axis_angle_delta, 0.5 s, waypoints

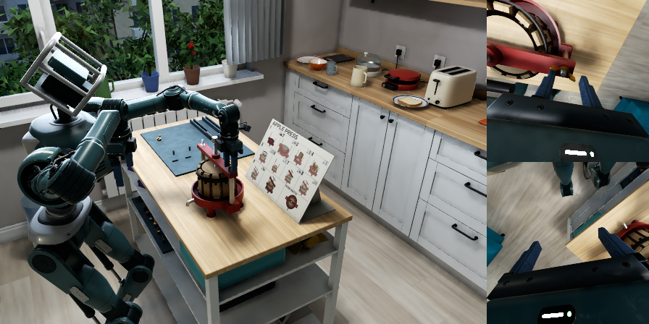R 248 -151 360, -1 0 -100, -1 100 0, 110. L 564 76 247, 0 -1 -100, 51 -86 1, 46. Base. Camera 631 -1225 1000, -1 87 -49, 100 1 -1

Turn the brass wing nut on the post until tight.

right position: 0.0 0.0 0.0; rotation: 0.21 -0.44 -0.87 0.7
left position: 0.1 1.2 -0.9; rotation: 0.59 0.75 0.29 0.4; gripper: 4.0
base: 0.0 0.0 0.0
